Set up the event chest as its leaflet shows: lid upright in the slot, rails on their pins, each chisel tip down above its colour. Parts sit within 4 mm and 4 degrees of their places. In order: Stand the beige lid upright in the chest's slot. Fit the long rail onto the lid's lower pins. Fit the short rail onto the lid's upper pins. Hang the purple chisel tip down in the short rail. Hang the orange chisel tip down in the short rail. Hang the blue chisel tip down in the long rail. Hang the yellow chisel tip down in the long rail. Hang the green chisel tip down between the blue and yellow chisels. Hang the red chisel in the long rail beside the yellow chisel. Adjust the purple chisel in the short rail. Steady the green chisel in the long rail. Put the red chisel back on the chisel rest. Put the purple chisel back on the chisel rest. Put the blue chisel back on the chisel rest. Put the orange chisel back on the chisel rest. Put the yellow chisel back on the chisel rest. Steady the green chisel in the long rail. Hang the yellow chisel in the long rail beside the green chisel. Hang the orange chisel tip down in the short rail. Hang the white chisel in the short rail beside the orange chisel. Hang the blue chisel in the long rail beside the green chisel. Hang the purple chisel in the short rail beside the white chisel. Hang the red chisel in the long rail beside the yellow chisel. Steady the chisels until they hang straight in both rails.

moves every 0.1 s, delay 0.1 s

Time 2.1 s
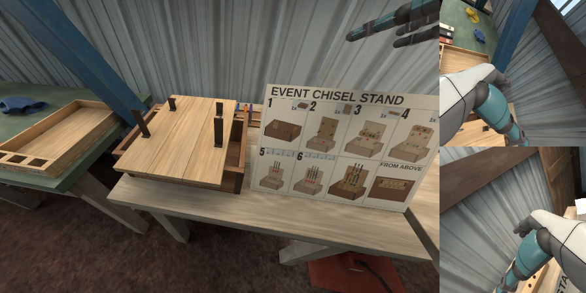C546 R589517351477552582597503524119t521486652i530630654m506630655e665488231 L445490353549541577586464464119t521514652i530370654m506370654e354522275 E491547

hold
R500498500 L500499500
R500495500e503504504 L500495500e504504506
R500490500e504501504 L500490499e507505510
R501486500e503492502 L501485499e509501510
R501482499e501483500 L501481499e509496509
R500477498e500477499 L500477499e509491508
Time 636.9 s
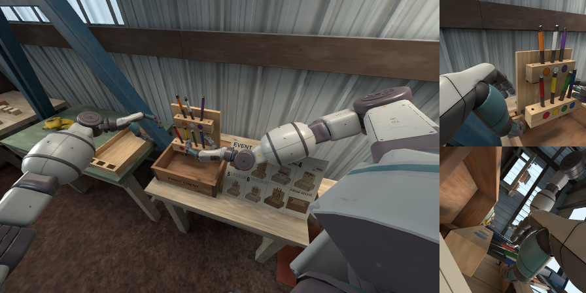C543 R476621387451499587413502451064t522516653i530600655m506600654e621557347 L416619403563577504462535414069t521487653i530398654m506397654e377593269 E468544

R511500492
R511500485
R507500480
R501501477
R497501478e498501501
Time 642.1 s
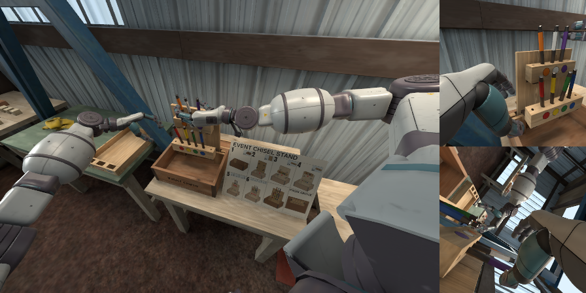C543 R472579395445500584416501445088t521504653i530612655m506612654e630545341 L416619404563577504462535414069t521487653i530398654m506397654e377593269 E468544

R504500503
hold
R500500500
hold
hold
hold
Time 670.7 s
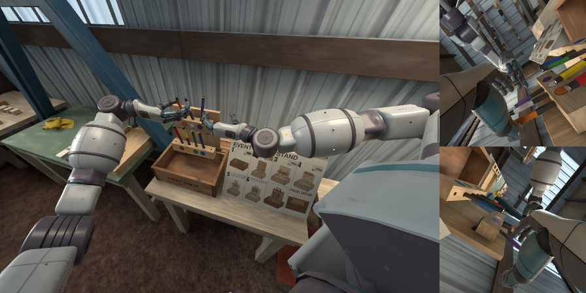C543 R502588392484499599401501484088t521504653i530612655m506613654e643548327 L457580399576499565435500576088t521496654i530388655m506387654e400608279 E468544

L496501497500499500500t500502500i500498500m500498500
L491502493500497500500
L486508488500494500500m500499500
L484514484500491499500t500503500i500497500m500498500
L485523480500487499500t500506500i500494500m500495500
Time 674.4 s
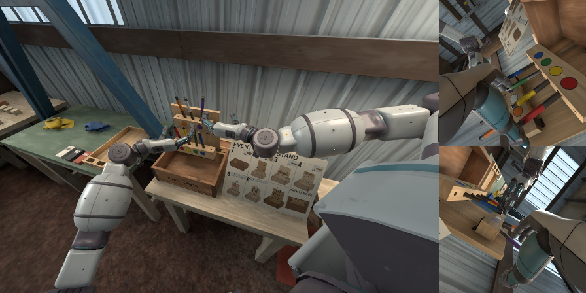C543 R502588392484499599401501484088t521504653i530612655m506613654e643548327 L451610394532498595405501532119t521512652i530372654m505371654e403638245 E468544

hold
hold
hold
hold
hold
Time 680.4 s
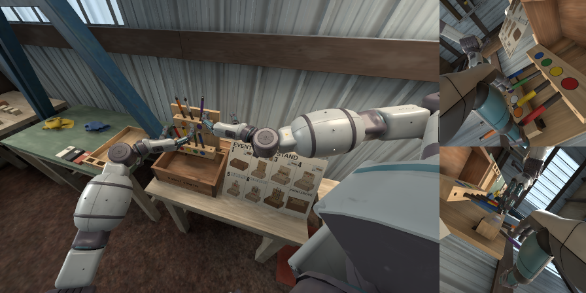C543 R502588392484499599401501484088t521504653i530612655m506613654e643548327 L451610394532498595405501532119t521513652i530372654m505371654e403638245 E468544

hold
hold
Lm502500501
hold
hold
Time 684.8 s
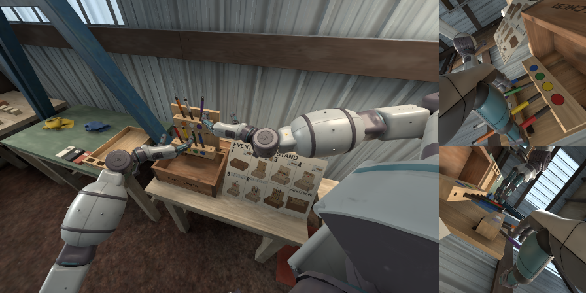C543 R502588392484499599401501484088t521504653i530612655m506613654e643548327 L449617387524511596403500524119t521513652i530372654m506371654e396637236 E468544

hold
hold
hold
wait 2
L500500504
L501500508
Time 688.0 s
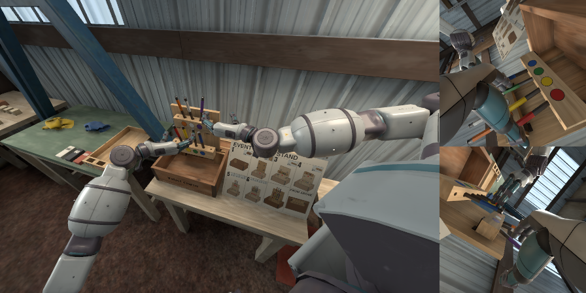C543 R502588392484499599401501484088t521504653i530612655m506613654e643548327 L450617392524511596403500524119t521513652i530372654m506371654e398636241 E468544

hold
hold
hold
hold
hold
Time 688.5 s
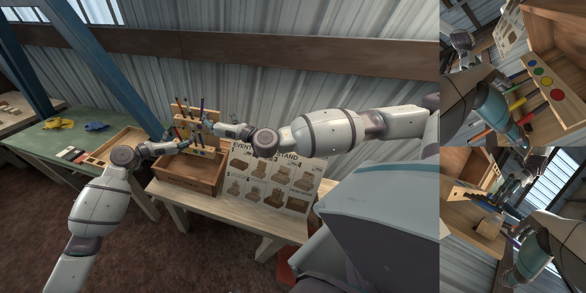C543 R502588392484499599401501484088t521504653i530612655m506613654e643548327 L450617392524511596403500524119t521513652i530372654m506371654e398636241 E468544

hold
L501500503
L501500505
L501500505
L501500504
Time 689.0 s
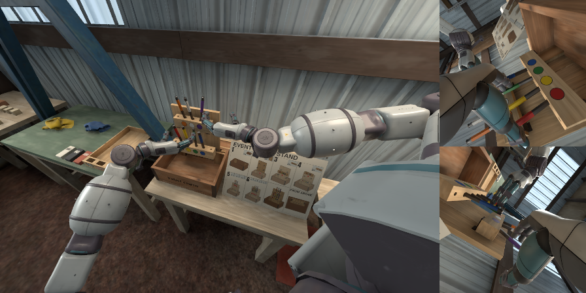C543 R502588392484499599401501484088t521504653i530612655m506613654e643548327 L451617393524511596403500524119t521513652i530372654m506371654e398636242 E468544

hold
hold
L499500499
L499500498
L499500496
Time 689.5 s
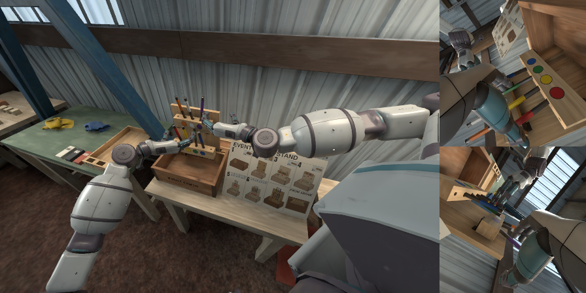C543 R502588392484499599401501484088t521504653i530612655m506613654e643548327 L451617394524511596403500524119t521513652i530372654m506371654e398636243 E468544

L499500494
L499500490
L499500488
L499500491
L499500496
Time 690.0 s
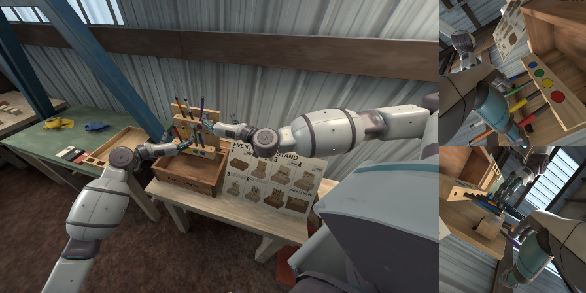C543 R502588392484499599401501484088t521504653i530612655m506613654e643548327 L450617390524511596403500524119t521513652i530372654m506371654e397637239 E468544

hold
hold
L500491501498500500500t500496501i500505501m500502500
L501479502496500501500t500495501m500506500
L503467504494500501500t500493502i500505502m500502501
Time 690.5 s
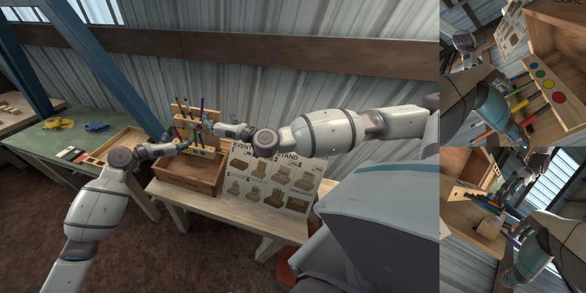C543 R502588392484499599401501484088t521504653i530612655m506613654e643548327 L450614389524513596403501524116t521510653i530375654m506372654e396636239 E468544

L506464507492500501500t500499500i500501500m500501500e480473524
L508470513492500502500t500497500i500504500m500503500
L509479518494500502500i500501499m500504500
L508492517t500497500i500500498m500505500
L505497513499500500500i500494498m500501500
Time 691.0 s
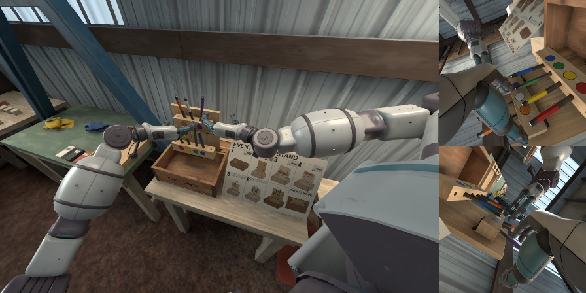C543 R502588392484499599401501484088t521504653i530612655m506613654e643548327 L453601395523524594403501524104t521504654i530383657m506378655e389625250 E468544

L502500506t500489502i500499500m500504500
Lt500499500i500496499m500503500
Lt500501499i500501499m500502500
Li500500499
Li500502499
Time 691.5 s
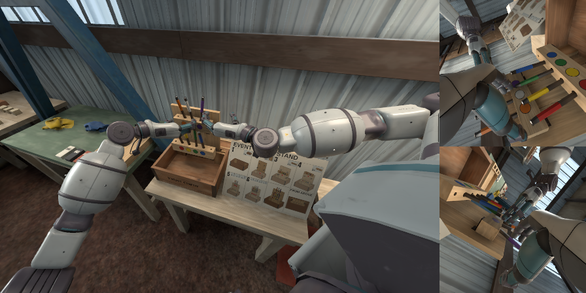C543 R502588392484499599401501484088t521504653i530612655m506613654e643548327 L454601398523525594403501524100t521501654i530379655m506382655e391624254 E468544

Lt500495501i500502501m500502500
L500503500t500501500i500502500m499500500
L500505500
L500505500t500503499m500499500
L500503500
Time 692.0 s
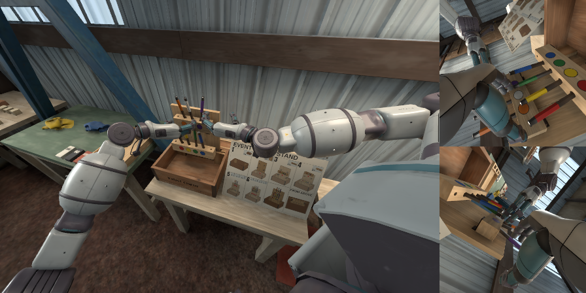C543 R502588392484499599401501484088t521504653i530612655m506613654e643548327 L454602398523525594403501524099t521502653i530382655m505382655e391624254 E468544

hold
hold
hold
Li501500499
hold
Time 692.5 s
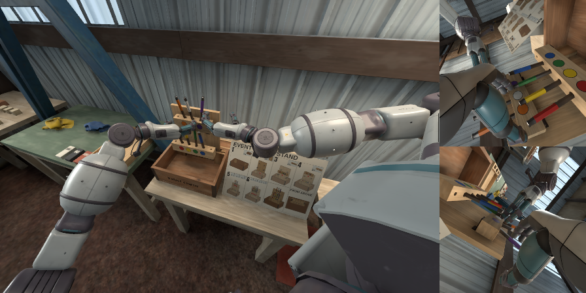C543 R502588392484499599401501484088t521504653i530612655m506613654e643548327 L454603398523525594403501524100t521502653i529382655m506382654e391625253 E468544

hold
Li502499500
hold
hold
Li501500501
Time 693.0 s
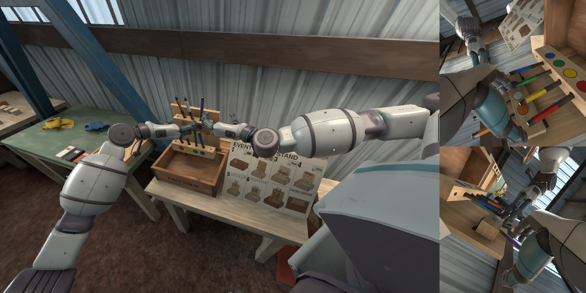C543 R502588392484499599401501484088t521504653i530612655m506613654e643548327 L454603398523525594403501524100t521502653i530381654m506382654e391625253 E468544

hold
hold
hold
Li501501500
hold
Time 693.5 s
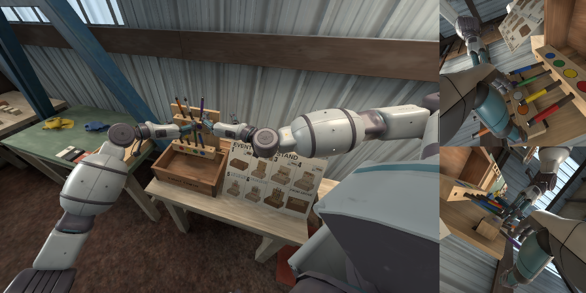C543 R502588392484499599401501484088t521504653i530612655m506613654e643548327 L454603398523525594403501524100t521502653i530381655m506382654e391625253 E468544

L499501498
L498501495
L498501494i502500500
L498501495
hold
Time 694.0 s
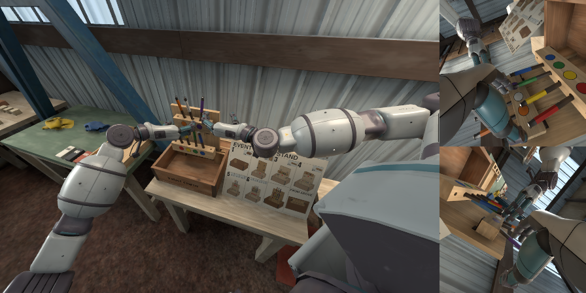C543 R502588392484499599401501484088t521504653i530612655m506613654e643548327 L454602396523524594403501524100t521502653i530382655m506382654e391625252 E468544

hold
L500500501
L500498500
L499496500i500499500
L499495500
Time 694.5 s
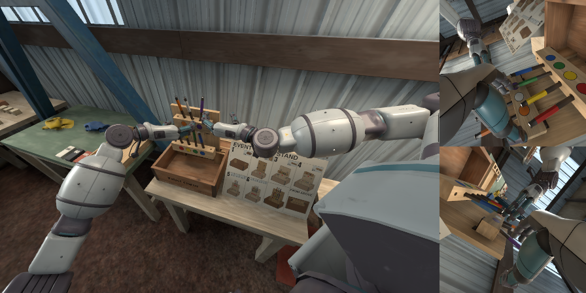C543 R502588392484499599401501484088t521504653i530612655m506613654e643548327 L454602395523525594403501524100t521502653i531382655m506382654e390625251 E468544

hold
Li499500500
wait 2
L498495497500502500500
L496489495500504500500
L492479494500506500500
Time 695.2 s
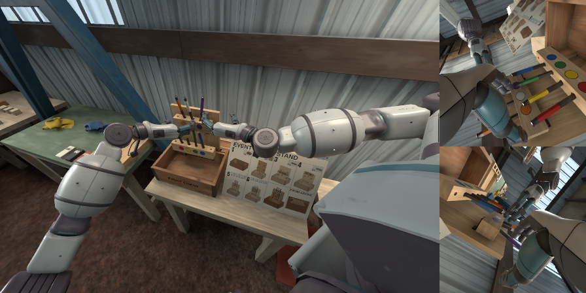C543 R502588392484499599401501484088t521504653i530612655m506613654e643548327 L453600395524525594403501525100t521502653i530381655m506382654e389624252 E468544

R499501500 L490472495500507500500
R497503498499499500500 L489463502500508500500
R493505496497499500500 L490460510500508500500
R488509494494499499500 L491456516500508500500
R484513492491498498500e488497514 L491457519500507500500
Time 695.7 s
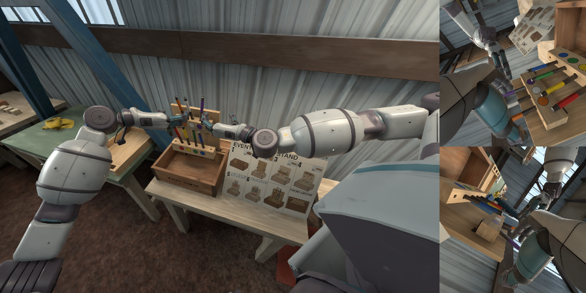C543 R501589391483500599401501483088t521504653i530612655m506613654e642548328 L449585395536524590407501536100t521502653i530381655m506382654e386616259 E468544

R481514490490498498500e488499515 L493462520500506500500
R481514491489498498500e485498516 L497469521499506500500
R484515494489499498500 L501478521500504500500
R489511500491499498500 L504486522500503500500
R494509502492499499500 L506493517
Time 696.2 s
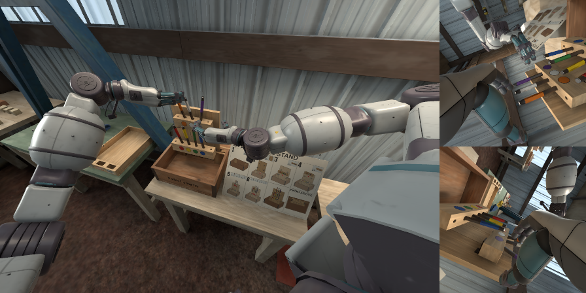C543 R492596387481517597402501480088t521504653i530612655m506613654e636548336 L447567404546524586412501547100t521502653i530381655m506382654e388601275 E468544

R497505502495500499500 L505495512500501500500
hold
R499500500
hold
hold
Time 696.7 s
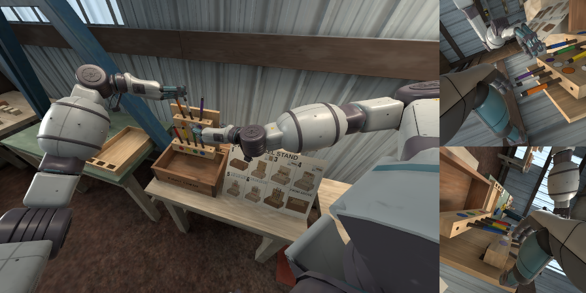C543 R490599388481525595402501480088t521504653i530612655m506613654e634547337 L449565410547524585413501549100t521502653i530381655m506382654e391597280 E468544

R501503500 L499502500
R501506499 L498504500
R502506499 L499505500
R501504501 L500504501
hold
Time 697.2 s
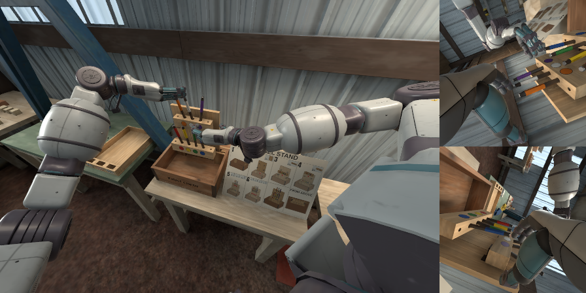C543 R490601387481525595402501480088t521504653i530612655m506613654e634548337 L448566409547524585413501548100t521502653i530381655m506382654e391598279 E468544

hold
hold
R500503500 L500502500
R500505500 L500504500e497500498
L500504500
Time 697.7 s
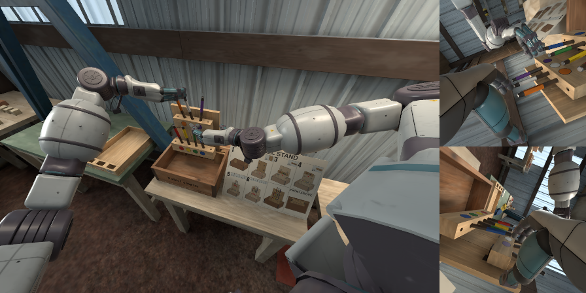C543 R491602388481525595402501480088t521504653i530612655m506613654e634548337 L448567410547524585413501548100t521502653i530381655m506382654e391598279 E468544

R501501501 L502501501
R507500507 L511500505i501501500
R512499514 L519499510
R512499514 L519499509
R508500509 L512500506
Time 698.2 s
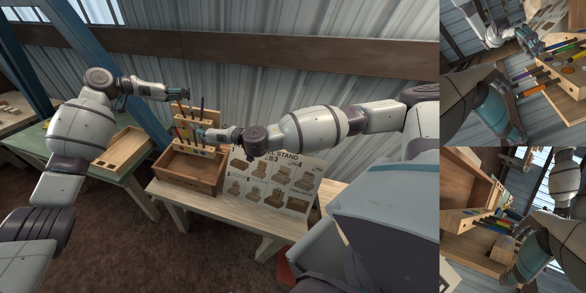C543 R494602391481525595402500480089t521504653i529613655m506613654e636548336 L453567412547524585413501549100t521502653i529382655m506382654e393598281 E468544

R503501504i502499500 L503501503
hold
R496501498i502499500 L494501498i501499500
R495501496 L492501496
R496501496 L492501497
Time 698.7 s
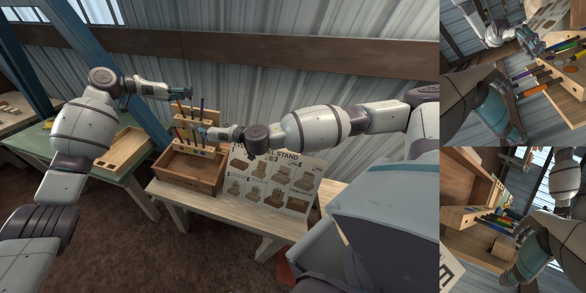C543 R494602392481525595402500480088t521504653i529612654m506613654e637548334 L454567412547524585412501548100t521502653i529382655m506382654e394598282 E468544

R497501498 L495500499
R499499500i502500500 L498499500
R499498501 L500497500
R500495501 L500495500
R500494500 L500494500i501500500
